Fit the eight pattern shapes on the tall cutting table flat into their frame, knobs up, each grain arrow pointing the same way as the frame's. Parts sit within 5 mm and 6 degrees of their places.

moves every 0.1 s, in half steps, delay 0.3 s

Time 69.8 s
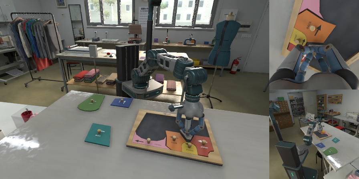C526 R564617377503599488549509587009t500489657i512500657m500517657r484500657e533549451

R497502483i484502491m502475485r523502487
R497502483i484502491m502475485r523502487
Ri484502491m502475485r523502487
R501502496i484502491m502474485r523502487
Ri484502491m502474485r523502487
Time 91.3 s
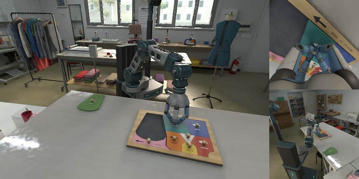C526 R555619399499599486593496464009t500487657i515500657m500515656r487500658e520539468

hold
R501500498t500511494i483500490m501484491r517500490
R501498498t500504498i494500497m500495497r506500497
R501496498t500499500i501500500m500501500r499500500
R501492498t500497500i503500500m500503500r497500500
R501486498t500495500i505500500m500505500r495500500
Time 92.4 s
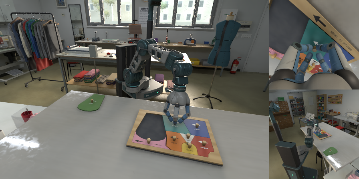C526 R555616399498598483593496465029t500477657i524500657m500524657r477500658e520538470

R398474557466502492500
R389482560466502495500
R386490560472502501500
R384494559481504506500
R384496559494504508500
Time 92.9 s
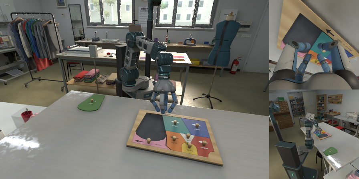C526 R537606409503592461593483466038t500471657i529500657m500528658r472500658e502530490

R386496557507506510500
R385498554513506512500
R386500553516506512500
R385500554519506511500
R384500553518506509500
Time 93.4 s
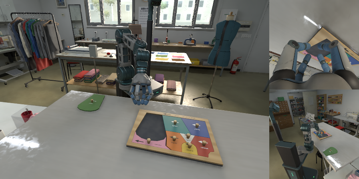C526 R510604422498588452592483465038t500471657i529500657m500528658r472500658e482527515

R384500553517506507500e489498539
R384500553515506506500e491496536
R384502556512504507500
R386504553511504506500
R386504553510504503500
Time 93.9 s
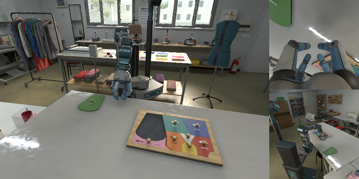C526 R477605438487593466591497459038t500471657i529500657m500528658r472500658e477528528

R388504551510504500500
R400506545510504497500
R413506537508502493500
R427508531506502492500
R442512524506502492500
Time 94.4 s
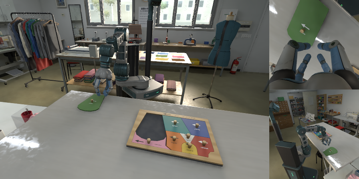C526 R447606452485596476590503457038t500471657i529500657m500528658r472500658e477527535

R465514514505500494500
R482516504502500497500
R493510500
hold
R500500500
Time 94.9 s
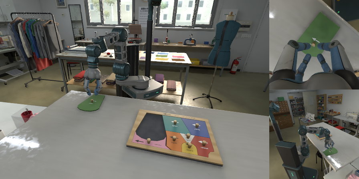C526 R432609458492598481590499456038t500471657i529500657m500528658r472500658e473527532

hold
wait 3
R496520492t500504500i495500500m500495500r506500500
R493538485
R495546486t500504500m500495500
R499540494t500504500i495500500m500495500r506500500
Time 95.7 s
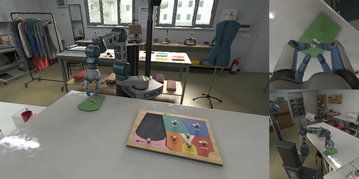C526 R432610458491598481590499456038t500471657i529500657m500528658r472500658e473527531

R500530500t500504500i495500500m500495500r506500500
R500520500500500500500t500504500i495500500m500495500r506500500
R500512500t500504500i495500500m500495500r506500500
R500506500t500504500i495500500m500495500r506500500
Rt500504500i495500500m500495500r506500500
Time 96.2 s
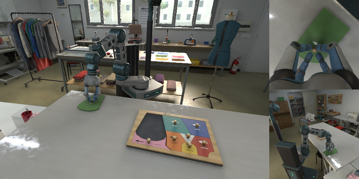C526 R431620456491598481590499456023t500478657i521500657m500520658r481500658e470528526

R502502501t500504500i495500500m500495500r501500499
Rt500504500i500500499m500499500r500500499
R500502500t500501500i497500499m500497499r505500498
Rt500505497i490500495m500489494r515500494
Rt500510494i481500490m500481489r523500488
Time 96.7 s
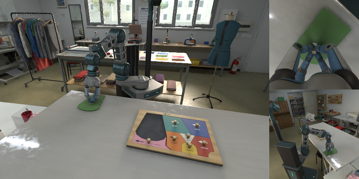C526 R431621456492598481590499456013t500483658i516500658m500515658r484500659e470528525

Rt500514491i476500486m500476485r526500484
Rt500513492m500477486
Rt500513493r525500485
R502488501i478500487
R505470504e503500520
R520454497
R545446486
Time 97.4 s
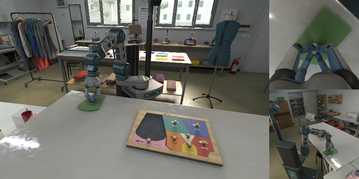C526 R431621456492598481590499456010t500485656i515500657m500513657r486500658e470528525

R572450463
R593462445500500500500
R602474436
R606482431497500500500
R606486431
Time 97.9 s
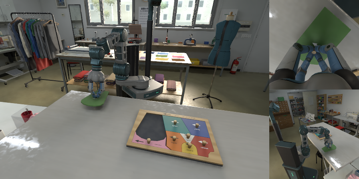C526 R442610452491598481590499455010t500485656i515500657m500513657r486500658e473527529

R606488431
R605492428
R605494428
R604496430
R604496430497498500500
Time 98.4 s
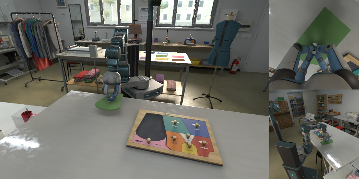C526 R469605434491597480589499455010t500485656i515500657m500513657r486500658e478527519

R605498428
R605500428497500500500e545514422
R602502429
R600504432497500500500
R593506435
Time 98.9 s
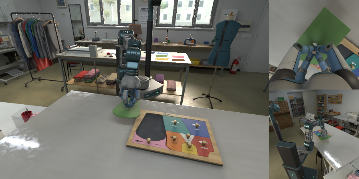C526 R496605415491597479590499456009t500485656i515500657m500513657r486500658e487528500

R581512441
R563516452
R543524462497500500500
R526526475
R511524486
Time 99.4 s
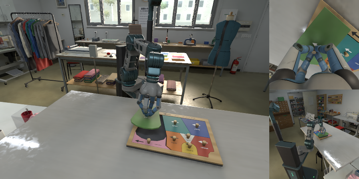C526 R520607398490597479590499456009t500485656i515500657m500513657r486500658e502533480

R502516494
hold
hold
hold
hold
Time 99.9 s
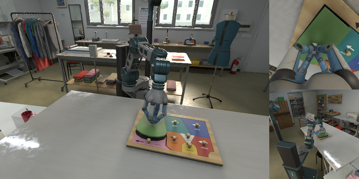C526 R525612393490597478590499455009t500485656i515500657m500513657r486500658e507536474

R500500500
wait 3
R500512500501500498500
R501524498502500497500
R500526500
R500518500
R501510506
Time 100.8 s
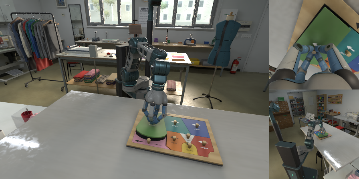C526 R525613393491597478590498456009t500485656i515500657m500513657r486500658e507536473

R500504510
R499502512t500512494
R497502510
R497504508503500500500
R498506506506500499500
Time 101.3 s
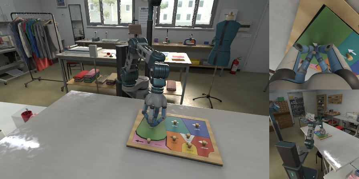C526 R525618394492597479590498456010t500485656i515500657m500513657r486500658e506537473

R500506500506500499500
R500508497506500499500
hold
R500508497
hold
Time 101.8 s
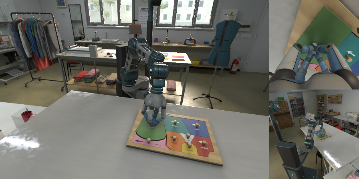C526 R525618395493598481590498456010t500485656i515500657m500513657r486500658e506537473

hold
R501488496496500502500
R502472494492500504500
R503466492491500506500
R502474494491500506500
R502488494
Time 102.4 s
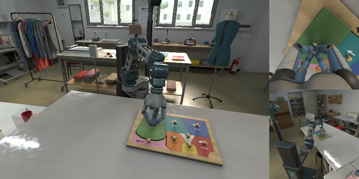C526 R525617395492598481590499456010t500485656i515500657m500513657r486500658e506537472

R500496497
hold
hold
R500498500
hold
hold
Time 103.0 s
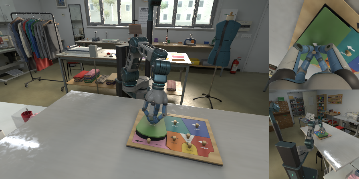C526 R525613393489597476590499456010t500485656i515500657m500513657r486500658e507536474

hold
R500512500
R500524500502500497500
R500526500
R500518500e494510495
R501510506
R500504510
R499500512
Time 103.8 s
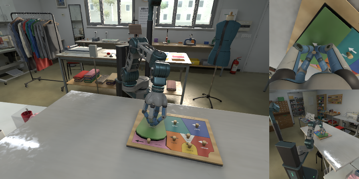C526 R525616393491597477590498455010t500485656i515500657m500513657r486500658e507536473

R500500510
R498502506503500500500
R498506503506500499500
R499508502506500499500
R499508502506500499500
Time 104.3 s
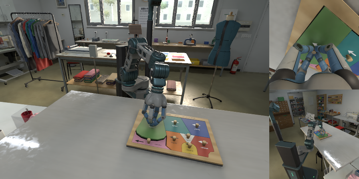C526 R525618395491597477590498456010t500485656i515500657m500513657r486500658e506537474

Rm499478486r526500484
R502502501m499478486
Rm499478486
Rm499478487
Rm499478487
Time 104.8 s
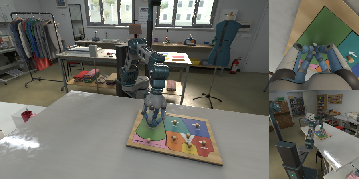C526 R525619395492598480590499456010t500485656i515500657m500513657r486500658e506538472

Rm499478487
Rm499478487
Rt500506497i489500494m499488494r514500493
R502500501t500499500i501500500m500500499r501500500
R502498501t500498500i502500500m500502500r498500500
R499496502t500496500i504500500m500504500r496500500
R499490502t500490500i510500500m500512500r487500499
R500484500t500477500i522500500m500525499r474500497
R500470503t500473501i528500500m500530500r470500498
R500456507m500522500r478500499
R481440516494506501500m500512500r489500500
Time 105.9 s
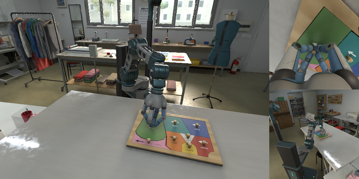C526 R525618395492598481590499456019t500480657i519500657m500518657r481500659e506538473

R454430526484512501500
R423430533476516502500
R400438538472520501500
R389448535467522501500
R387454536466522499500
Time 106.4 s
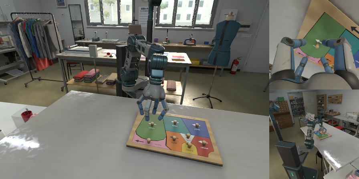C526 R521606398491597476588497453074t500453658i547500657m500547657r453500657e503533480

R392460535468520499500
R403466530471518499500
R419474522475516497500
R434478518480512497500
R451484516486508499500
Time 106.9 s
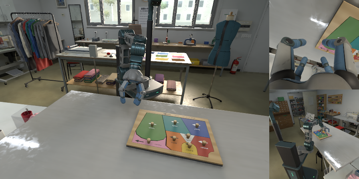C526 R493592407484586452578481440075t500453658i547500657m500547657r453500657e486527506

R467490511490506500500
R481494506
R492498501498500499500
R498500499498500499500
R500500500
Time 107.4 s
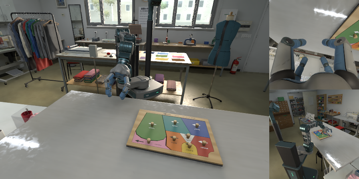C526 R477586411480577439571469437075t500453658i547500657m500547657r453500657e480527520

hold
hold
hold
hold
hold
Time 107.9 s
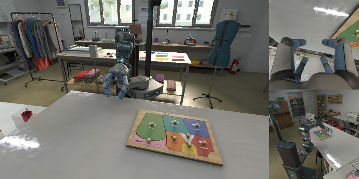C526 R476586411480576439571468437075t500453658i547500657m500547657r453500657e479527521

hold
hold
hold
hold
hold
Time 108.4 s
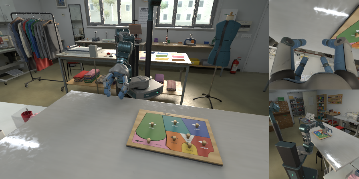C526 R476586411480576439571468437075t500453658i547500657m500547657r453500657e479527521

done
